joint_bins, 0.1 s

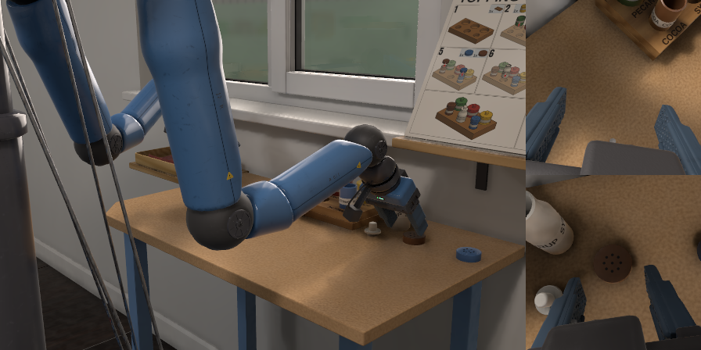R joints 3 3 104 3 -69 -3, 591 -237 48, 62 0 -78, 0 -100 0, 59. L joints 23 19 97 38 -103 -64, 580 279 122, 36 -50 -79, -82 -58 0, 88. Torso joints 620. Base. Camera -406 -889 447, 66 70 -25, 73 -69 -1

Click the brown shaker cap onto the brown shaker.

127 132 119 128 132 129 160 128 128 128 128 128 128 240 128 128 128 128
